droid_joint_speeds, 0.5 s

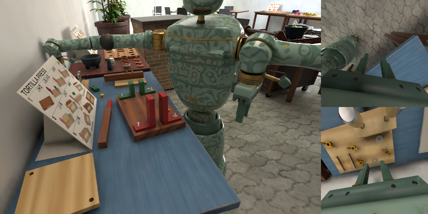R joints 100 67 -81 39 -131 111 155, 497 -682 63, -1 0 -100, 64 77 0, 32. L joints 118 68 -91 122 141 -120 -1, 443 304 143, 0 0 -100, 99 -11 0, 36. Torso joints 201. Base. Camera 1004 378 483, -70 -50 -51, -57 82 -3

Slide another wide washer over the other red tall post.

[-0.03, -0.01, 0.01, -0.02, 0.02, -0.03, 0.00, 0.71, 0.00, 0.00, 0.00, 0.00, 0.00, 0.00, 0.00, 0.67, 0.000, 0.000, 0.000, 0.000]
